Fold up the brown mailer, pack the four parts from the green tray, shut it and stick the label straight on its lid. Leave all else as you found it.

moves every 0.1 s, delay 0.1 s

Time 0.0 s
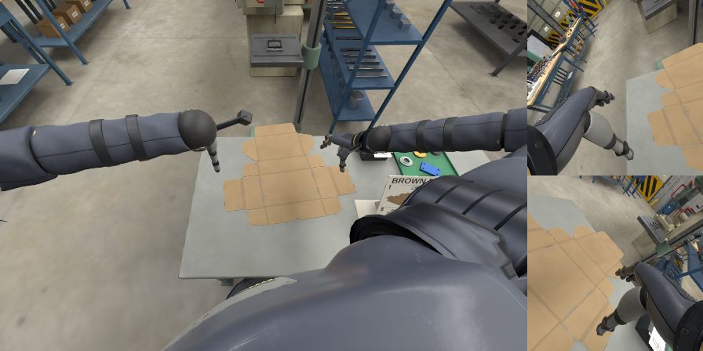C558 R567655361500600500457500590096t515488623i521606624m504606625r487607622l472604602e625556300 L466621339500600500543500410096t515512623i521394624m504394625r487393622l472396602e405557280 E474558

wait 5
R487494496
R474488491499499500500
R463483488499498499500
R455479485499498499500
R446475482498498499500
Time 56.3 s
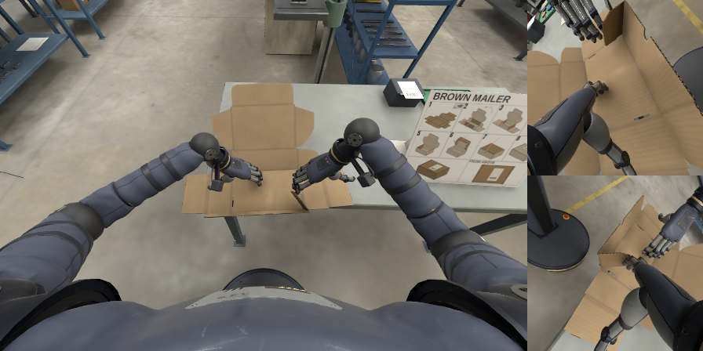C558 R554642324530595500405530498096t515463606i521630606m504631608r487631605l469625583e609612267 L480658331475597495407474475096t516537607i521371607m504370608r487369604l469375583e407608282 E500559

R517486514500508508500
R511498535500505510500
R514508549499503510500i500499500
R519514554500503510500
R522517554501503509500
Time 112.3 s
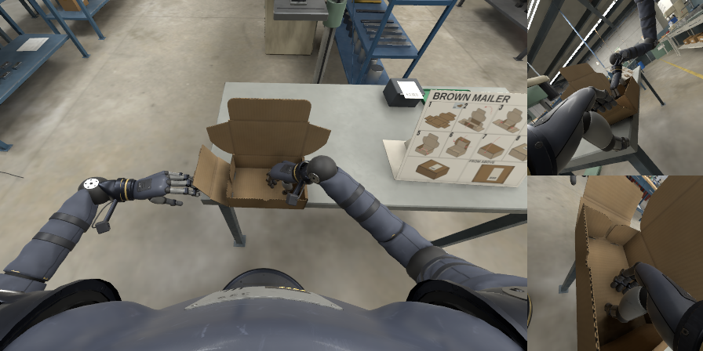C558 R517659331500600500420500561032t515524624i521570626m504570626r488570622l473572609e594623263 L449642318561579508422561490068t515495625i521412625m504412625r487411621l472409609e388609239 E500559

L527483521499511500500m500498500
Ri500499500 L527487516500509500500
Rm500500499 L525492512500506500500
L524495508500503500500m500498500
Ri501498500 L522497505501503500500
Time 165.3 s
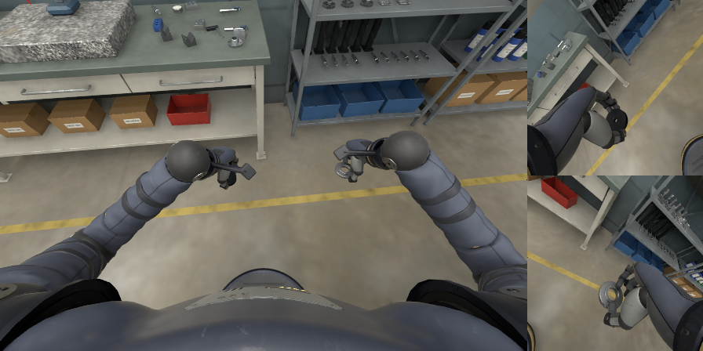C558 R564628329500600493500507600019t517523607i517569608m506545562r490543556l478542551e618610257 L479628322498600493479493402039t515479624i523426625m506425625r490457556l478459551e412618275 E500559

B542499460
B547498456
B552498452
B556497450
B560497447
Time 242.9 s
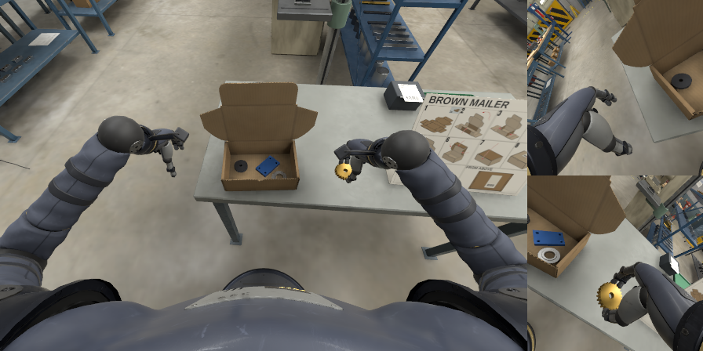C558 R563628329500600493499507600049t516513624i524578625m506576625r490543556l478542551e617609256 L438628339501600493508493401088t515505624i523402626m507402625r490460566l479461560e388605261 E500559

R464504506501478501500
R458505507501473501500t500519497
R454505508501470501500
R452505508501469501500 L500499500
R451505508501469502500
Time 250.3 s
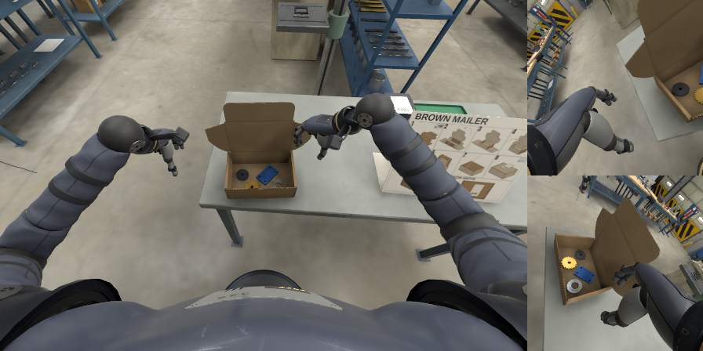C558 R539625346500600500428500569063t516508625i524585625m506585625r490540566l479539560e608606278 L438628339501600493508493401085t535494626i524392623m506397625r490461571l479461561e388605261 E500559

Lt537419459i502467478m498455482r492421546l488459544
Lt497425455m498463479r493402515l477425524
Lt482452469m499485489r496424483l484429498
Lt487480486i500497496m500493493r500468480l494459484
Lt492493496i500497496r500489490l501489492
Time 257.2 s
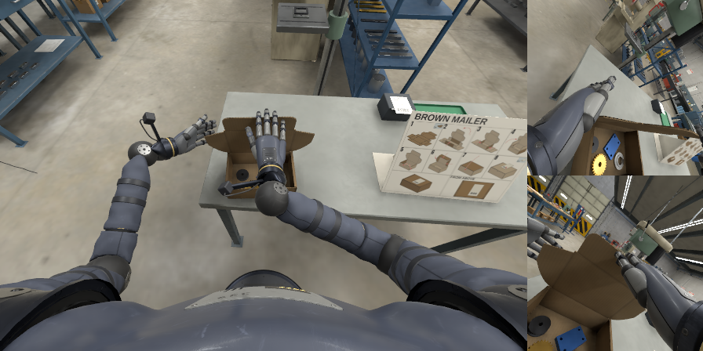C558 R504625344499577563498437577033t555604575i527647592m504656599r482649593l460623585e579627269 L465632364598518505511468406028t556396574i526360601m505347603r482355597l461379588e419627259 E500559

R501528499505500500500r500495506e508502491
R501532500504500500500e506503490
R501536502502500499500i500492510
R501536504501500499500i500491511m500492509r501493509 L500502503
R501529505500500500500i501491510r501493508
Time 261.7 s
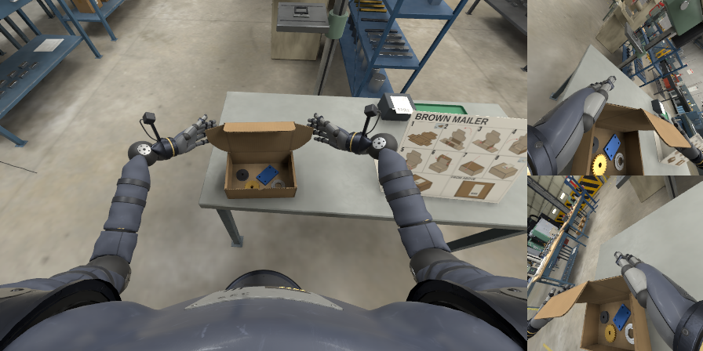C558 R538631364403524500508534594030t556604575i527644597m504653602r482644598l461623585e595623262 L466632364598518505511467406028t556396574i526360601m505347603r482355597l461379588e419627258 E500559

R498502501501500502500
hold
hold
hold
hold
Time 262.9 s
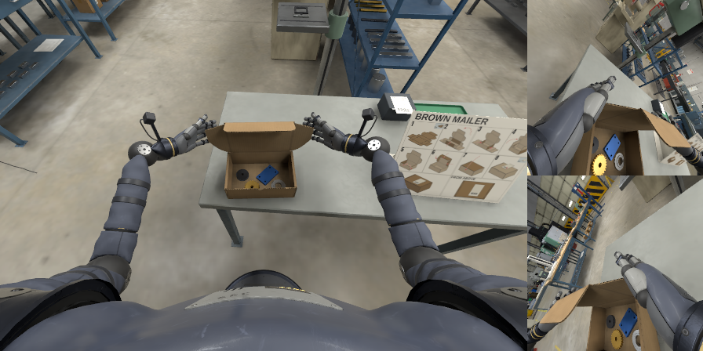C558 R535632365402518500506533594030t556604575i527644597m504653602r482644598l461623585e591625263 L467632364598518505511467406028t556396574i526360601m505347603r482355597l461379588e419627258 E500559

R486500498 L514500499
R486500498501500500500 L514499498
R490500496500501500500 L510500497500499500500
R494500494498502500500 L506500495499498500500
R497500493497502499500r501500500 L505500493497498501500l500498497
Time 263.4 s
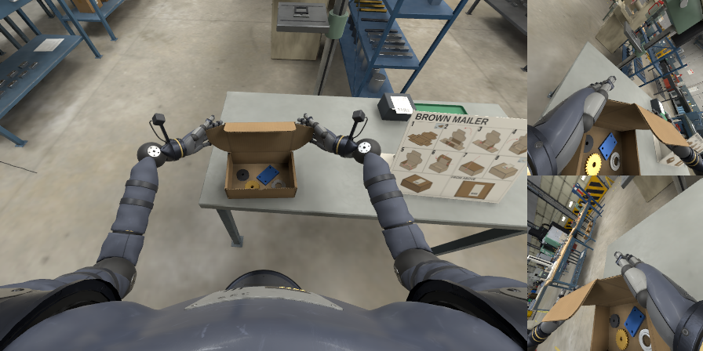C558 R529632364402518502508533594030t556604575i527644597m504653602r482644597l461623585e589626261 L472632362598518507512467407028t556396574i526360601m505347603r482355597l460379588e421628257 E500559

R496500492497503498500 L505500491497497501500l500498496
R494500491496507498500r501500501 L507500491496493501500l500498496
R492500491496510499500 L509500492495490501500l500498496
R489500491495512499500 L511500492495488501500l500499497
R486500491494513499500r500499501 L513499492494487500500l500499497
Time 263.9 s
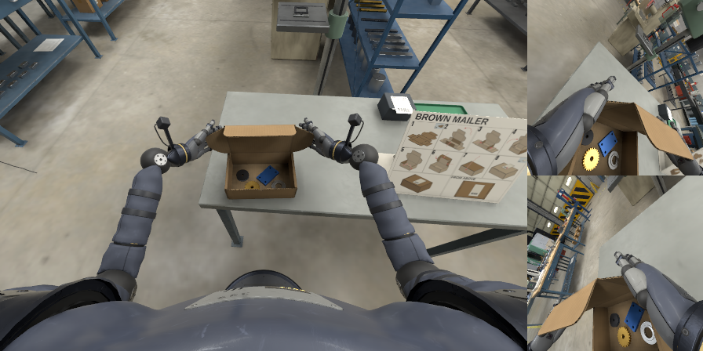C558 R527632360404522515523540589030t556604575i527644597m504653602r483646597l461623585e588629254 L475633359595523520528460412028t556396574i526360601m505347603r482355597l460377585e424631250 E500559

R484500492494512499500r500498501 L516499492494487500500l500499497
R483501493494511500500r500499501 L517500494494488500500l500499497e524506490
R484501495493510500500e477507493 L516501496493490500500l500499496e515503494
R484502496493509500500e486504498 L515501496493492500500l499499496e510502498
R486502496494506500500r500500499e492502501 L513502497494494499500l499499496e507502501
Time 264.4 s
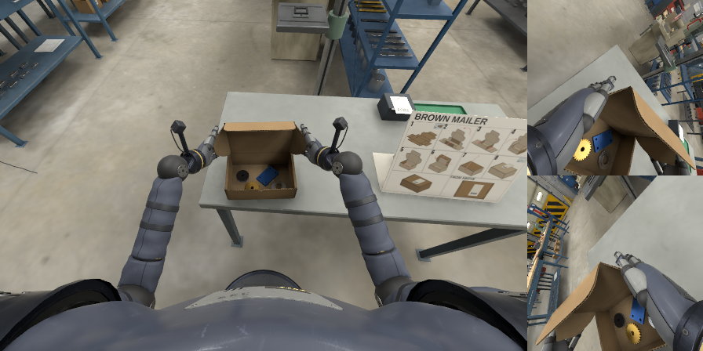C558 R520632358409527532542549577030t556604575i527644597m504653602r483645598l461623585e576633250 L482632357589527536545451425028t556396574i526360601m505347602r482355597l460376583e434634246 E500559

R488502497494504500500e495501504 L512502498494496499500l500501502e504501503
R490502499495502500500l499500501e498499506 L510501499495498500500t499500500l500499501e502499505
R491500501495501500500t499501500r500501500e500498508 L509500501495499500500l500500502e499498508
R494494505493501500500e504496518 L506494506494499499500t498500501l500502502e495496518
R495488509491502500500l500500499e507493528 L503488511491498499500e491494528
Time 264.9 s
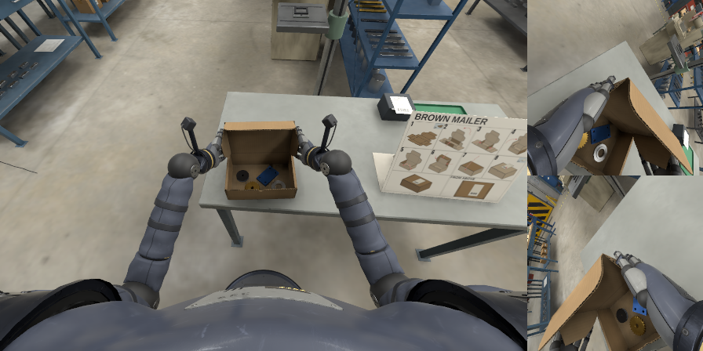C558 R516632357411530534546555570030t557604574i527644597m504653602r482646597l460623585e575633252 L486632356587530538549445432027t555396574i526360601m505347603r482355597l460375583e435634247 E500559

R497484513490502501500t500500501l501498502e502491531 L502483513490498500500t498500501i501497496e490491534
R497482513490502501500t500499501l500499501e496491531 L502482512490498500500e495490534
R497481512490502500500t501499501e499488532 L502482512490498500500e495488534
R497482511490502500500t497501500l501498502e503485534 L502482512490498500500t502500500l501501502e493486535
R497482512490502500500t496502500l501498502e501484532 L502482512490498500500l501501502e498486533
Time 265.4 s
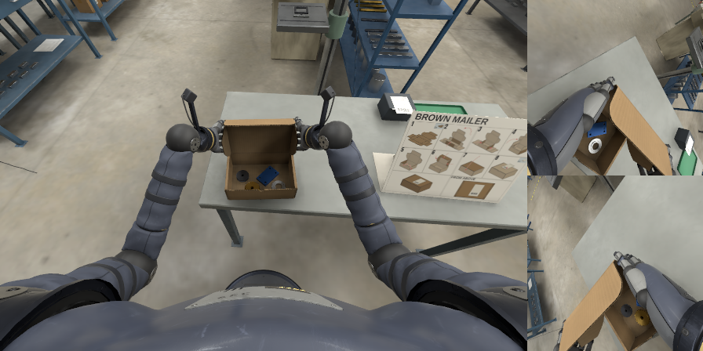C558 R515623364413536532548568555030t555604575i527644597m504653602r483645598l459624583e577626270 L487623363586537536551432447027t554396575i527359601m505347602r482355597l459376583e430627267 E500559

R497483512490502500500t501500500l501498503e501483532 L502483512490498499500e505487530
R498482512490502500500t501500500e502481531 L502482512491498499500l501502504e508486529
R497483511491502500500t501500500r500498502l502497504e499482527 L503483511491498499500e503485527
R493489505t502499500r500499500l501498502 L506489506495498499500t501500500l502504505e498488518
R490496500500500501500t501500500r500498501 L509496500500499500500r500501502l502504505e497495506
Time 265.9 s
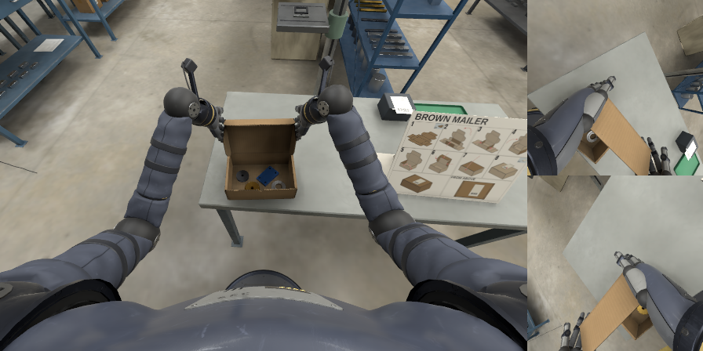C558 R513615369414542530551575542030t556604575i527644597m504653602r482646597l460624584e576618284 L488615369585541534553424461028t556396575i527359601m505347603r482354596l460376583e431620281 E500559

R492498497r500499501l501497503 Lt501500500r500501502e499500501
R495498497501500501500t499500500r500498502l501496504 L505499498t498499500i500498497
Rr500496505l501496504 Lt499500500i500498497r500503504
Rr500497504l501496504 Lt498499500r500504505l500502502
Rl500498503 Lt501500500i500497496r500505505
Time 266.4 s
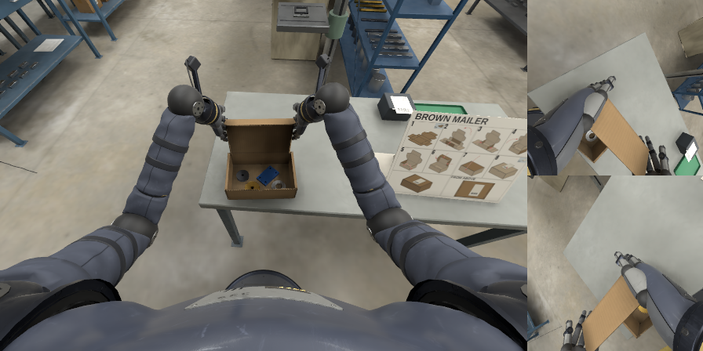C558 R512615369414542530551575543030t555604575i527644597m504653602r482648593l461622585e576618284 L489615368584542534554425461028t555396574i527359600m505347603r482353595l461377585e431620282 E500559

Rr500496505 Lt501500500r500505505
Rr500495507l500498503 L503499499i500497495r500505505l500502502
R497500495503498500500r501494507 L504500494503502500500t501500500i500497495
R496503485507494498500r501493508 L506502484507506502500t499500500i500497495
R496506474511491495500r501492509 L508505474511510505500i500497495
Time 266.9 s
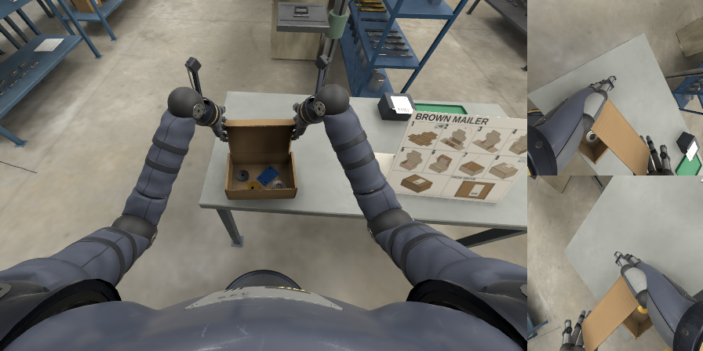C558 R512615366414543529552571548030t556604575i527644597m504654602r482648594l460621587e577619282 L490616365584543533554429455030t557397574i527357598m505347602r482353595l460378586e429621279 E500559

R495509467515489493500r501492509 L509509468515512508500t497499500i500497494
R495512465518489494500r501492509 L508512466517511507500t498499500i500498495r501505506
R495513466519493498500r501492509 L507514466518506503500t498499500i500497494r501505506
R496514468518497502500i500499501r501492509 L506515468518503499500t501500500i500497494r502505506
R496514470515498504500r501491509e514511452 L506515469514502497500i500498494r501505506e488509450
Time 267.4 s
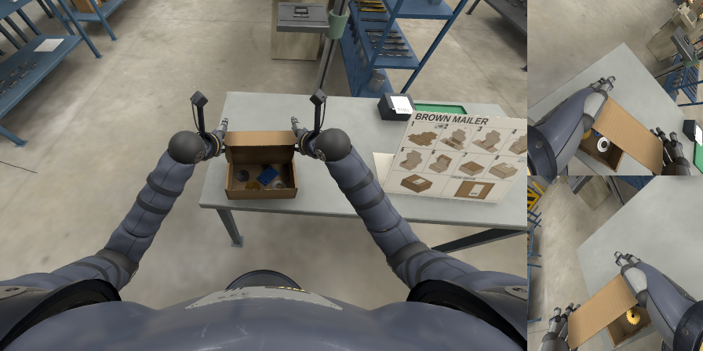C558 R512621350416543533551546572031t556604575i527644596m504654601r482646596l460621588e587627262 L491621350583542536554454430031t555396574i527353592m505347602r482354596l460378586e420628258 E500559

R497514472511498504500 L505515472511502497500i500498494m499500500l500500501
R497515475510497504500r501491510l501499500 L504515475510503497500t499500500i500499497m499500500r500507508
R497513480508497504500m500499501r500491510 L503513480508503497500t501500500i500502503
R496507489r500490511l500501499 Lt501500500i500504507m499501501l501503503
Rr499490511l500500499 L504503497t501500500i500503506l500501500
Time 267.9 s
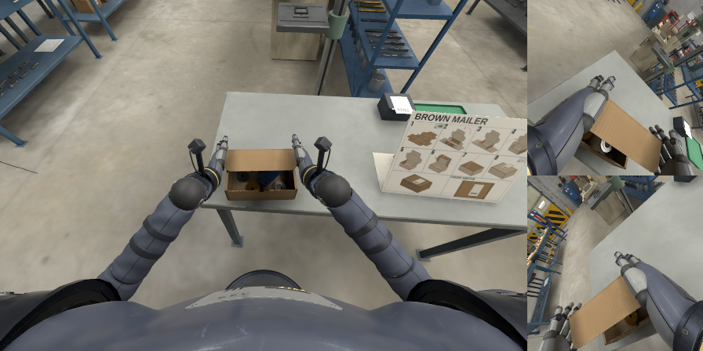C558 R512627340414535537549535580030t556604575i527643597m504653602r484647595l461621587e591629245 L491627339584535541552465422032t556396574i527353591m504346601r484353595l460378586e416629241 E500559

L504501500i500502504r498508509
Rm501500501r498490511l500500499 L504501499t501500500i499503504m500501501
R498503494499494500500r498490510l499502498 L502503494499505499500r498509510
R503507486498485496500l499502499 L498507486497514503500r497509510
R506511482497479491500m500497503r497490510 L494511481496521509500m500501501l500499500
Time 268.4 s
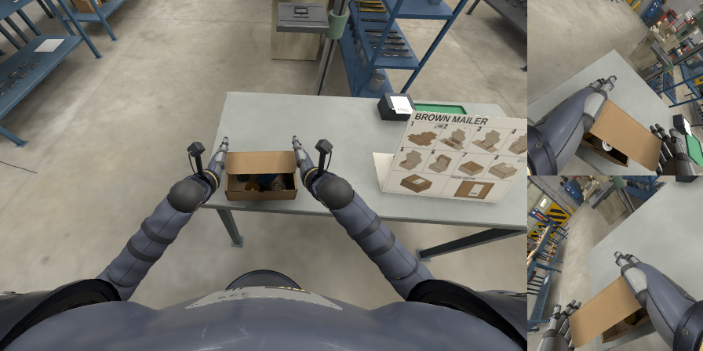C558 R513628337413539530543534584030t556604575i527643597m505654602r483646596l460623585e597626246 L490629336586539534547466419030t557397574i526357597m504347602r483353595l460378586e411627241 E500559

R506514481497477485500m500499501r499489511 L493514481497523515500t498500500
R506516481499477480500m500500499 L493517481498523520500m501500500
R508519480502477475500m500501498 L493520480500523525500r500508508l500500499
R508523481505477471500 L492523481504522529500r501508507l500499498e481480520
R509527482509478470500r501494505 L491526482508522530500m500499500r501505504
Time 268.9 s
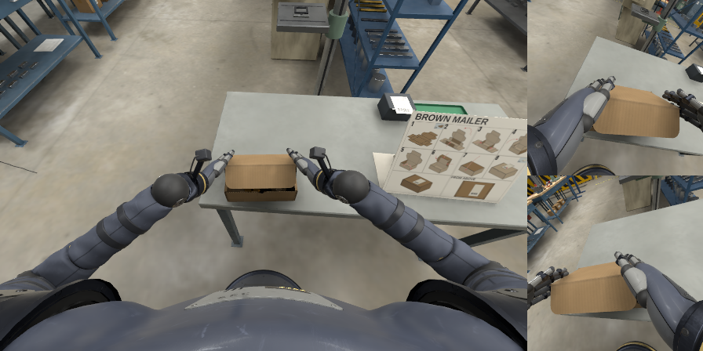C558 R519639326432573498518519596030t556604575i527643597m505653602r481638604l460623585e613613257 L485640325568573501523481405030t555396574i526357597m506346601r481361603l460378586e394613252 E500559

R510530484513480472500 L491530483512520529500t500499500l500499498
R510533485516483474500m499499502r502498501e504497497 L491533484515517527500m497502502r502501500
R508533487516486477500m499499502r501507494 L493533486515513523500m498501501r501494495
R506528490514491482500m499498503r500510491 L495529490513509518500m498502502r501493494
R503522494511494488500m500498503 L497522494510505513500t501501500m499504504r500494494
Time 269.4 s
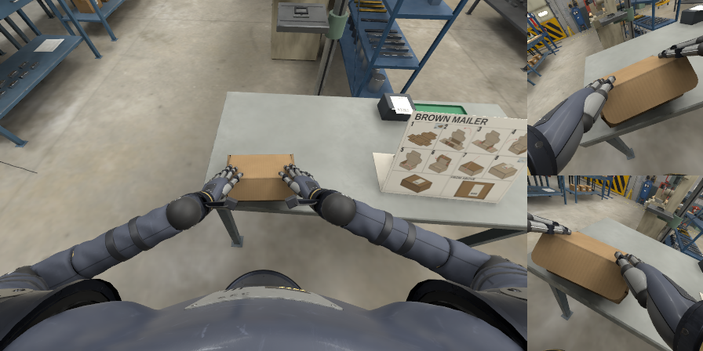C558 R525657319471595508492489599031t556604575i527643597m504655600r483641602l460623585e614613254 L479657318528595510497511401031t555396574i526357597m503343598r482358601l461379588e393614250 E500559

R502513497507497492500r500504496 L498513497506503508500i501500500m500505505r500497497
R501500501500499496500m501498502 L499501500500502504500t500501500m501505506r500498498
R500484504491500499500m501497503r500501499 L499484504492500501500t500500501m501504504
R500470509484500500500 L499470509484499499500m501504505e498489534
R501461514478500500500 L500461514478500498500t500499500
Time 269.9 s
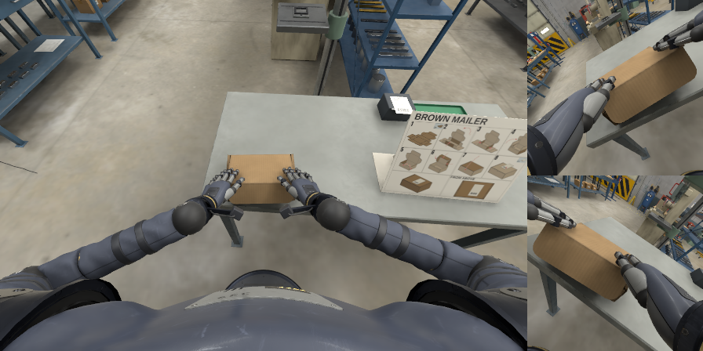C558 R526653320478598502489496599028t556604575i527643597m504650606r482645598l460623585e613612260 L478654319522598503493504400029t556397575i527357597m504348603r482355598l461379588e394612256 E500559

R501458518474499500500 L498457519474501499500m500499500
R503457524472496499500m500503496 L495456524472504500500t501500500m500498498
R503462522480495499500 L496464527478508498500
R498474513497497498500 L502481527491510495500
R492487500513500496500e498497506 L508498526500512492500t497499500
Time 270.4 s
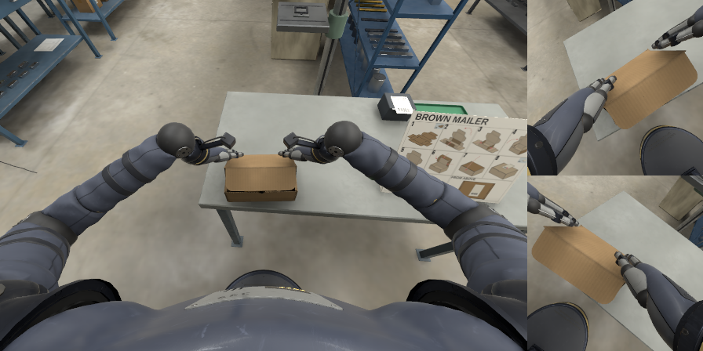C558 R527634328481593468484529594028t556604575i527643597m505649607r482645598l460623585e608603280 L477635329522590464483467407030t558397575i527357597m504347602r482355598l461379588e398604277 E500559

R487491489522500495500 L513509527504516490500
R483494482526499495500 L515518531504519488500
R478500477527498494500 L519527535503521485500t501500500
R476507473526497495500 L521530536503522484500t501500500
R476515468524496496500 L519529533502521486500
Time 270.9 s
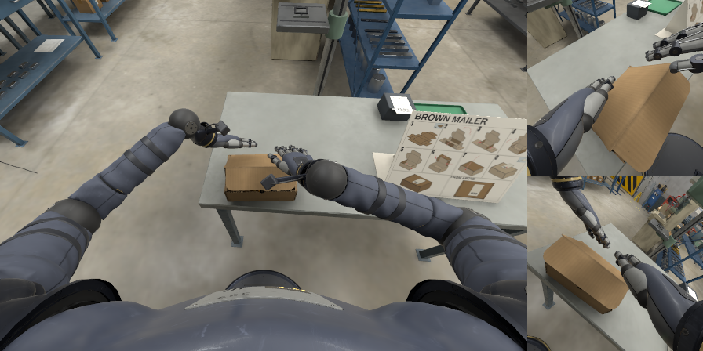C558 R517633320491599513483485597028t556604575i527643597m505649607r482645598l460623585e603610277 L487646346529586458443480420029t556396574i527357597m504347602r482355598l461379588e409607285 E500559

R480518466519495497500 L517525527502518488500t501500500
R486517468513494499500e498513480 L515521521502514490500
R493513477508495501500 L510515515502510493500t499500500
R498507490 L505507508t497499500
R499502498 L501502502501500499500
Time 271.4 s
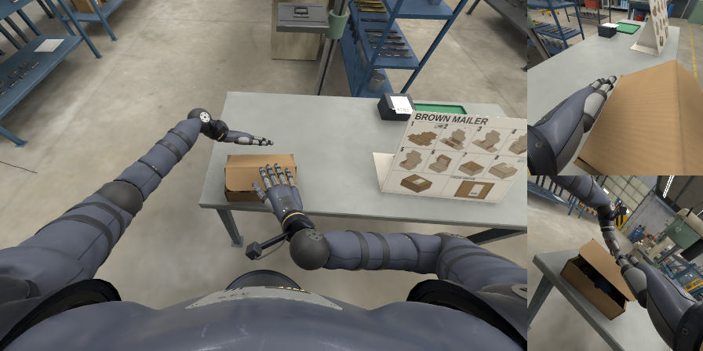C558 R510640308490593535475464590028t556604575i527643597m505649607r482645598l460623585e601617268 L493655357532582452424492436030t556396574i527357597m504347602r482355598l461379587e425607294 E500559

Lt499499500
L499500499500500500500t501500500
hold
Lt499500500
Lt499500500
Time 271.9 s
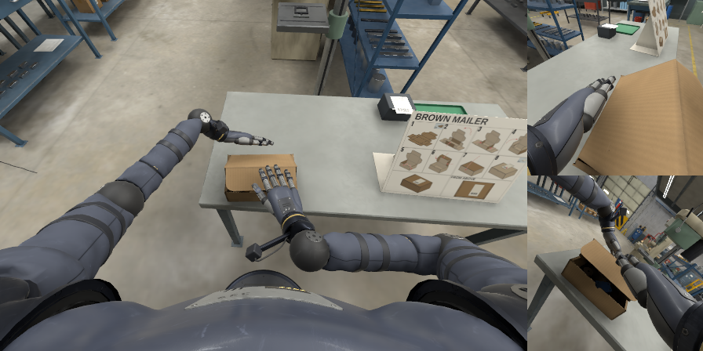C558 R510640308490593534475464590028t556604575i527643597m505649607r482645598l460623585e601617268 L493655357532582452424493436029t555396574i527357597m504347602r482355598l460379587e425607294 E500559

R500501499 Lt501500500
R500506494499500499500
R500513489499501499500
R500515490499501500500
R500514494499500500500 L500500499501500500500
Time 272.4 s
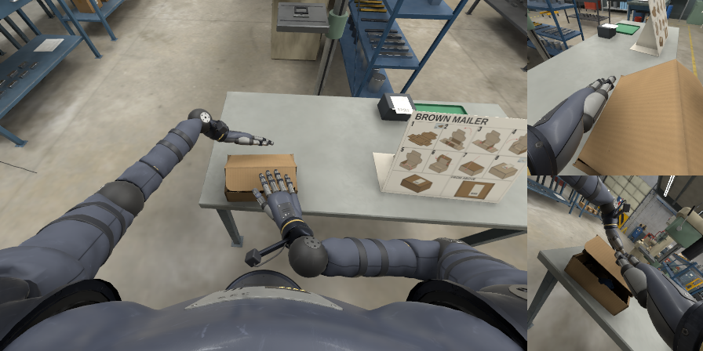C558 R510644304491594533476466591028t556604575i527643597m505649607r482645598l460623585e601619265 L493655357532582452424493436029t556396574i527357597m504347602r482355598l460378587e425607294 E500559

R500514497 L500503495504500500500
R500513499 L500506491508500500500
R500510499498500499500e500499502 L500508489507500500500
R500506498495500499500 L500509490504501500500
R500504499494500499500 L500511491503500500500
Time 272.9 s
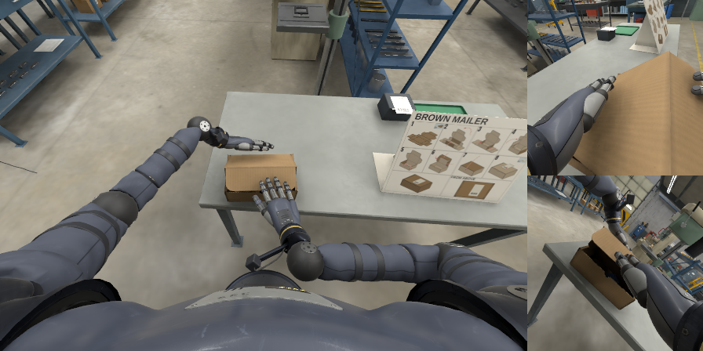C558 R511650303492595531475468592028t556604575i527643597m504650606r482645598l460623585e602619264 L493658353532586460424499435029t556396574i527357597m504347602r482355598l460378587e421610290 E500559

R500505500495500499500m500503496 L500512492502500500500
R500505501496500499500m500503496 L500511493503500500500
R500505501496500499500m500503495 L500511493504500500500
R500505502497500499500m500503495 L500508496505500500500
R500507502m500503495 L500505498504500500500
